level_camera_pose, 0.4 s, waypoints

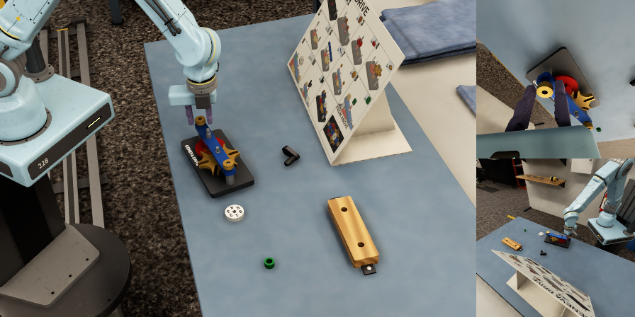R -144 985 1267, 1 100 0, 100 -1 1, 32. Camera 1064, -5 66 75, 100 7 0
R464746567501600500600499501032

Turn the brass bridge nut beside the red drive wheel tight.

R462746570501600500559500580032
